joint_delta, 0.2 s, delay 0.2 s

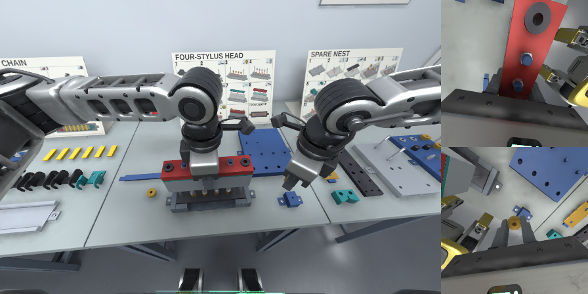R joints 117 51 -119 136 -84 73 -151, 301 -174 982, 0 0 -100, 78 -63 0, 25. L joints 86 22 -83 121 89 -96 14, 308 31 994, 0 0 -100, -100 -9 0, 44. Torso joints 436. Base. Head 0 48. Camera 120 0 1307, 67 0 -74, 0 -100 0

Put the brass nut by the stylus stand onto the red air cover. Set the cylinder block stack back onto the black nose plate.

R500500500501499500501475 L492501493502487505500490 B500500500 E501500
